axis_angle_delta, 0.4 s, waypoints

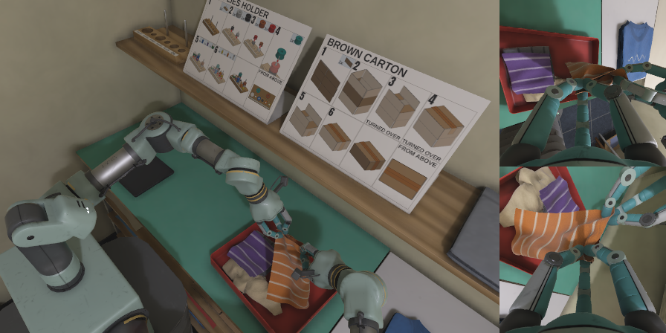R 502 -271 258, 29 70 -65, 83 16 54, 1, tips 0 -5 148, 7 6 146, -7 9 148. L 508 -177 269, 27 -45 -85, 43 -74 52, 0, tips 0 6 148, 5 -3 148, -9 -5 149. Base. Camera 47 -437 1043, 53 46 -71, 70 -71 6

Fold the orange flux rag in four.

right position: 0.0 0.0 0.0; rotation: 0.15 0.47 -0.87 0.7; gripper: 3.9; thumb: 0.0 3.0 -2.1; index: -3.2 -1.9 -2.8; middle: 3.3 -2.4 -3.1
left position: 0.0 0.0 0.0; rotation: -0.67 0.60 0.44 0.3; gripper: 4.4; thumb: 0.0 -3.0 -2.1; index: -3.4 2.0 -3.2; middle: 3.8 2.2 -3.4
base: 0.0 0.1 0.0
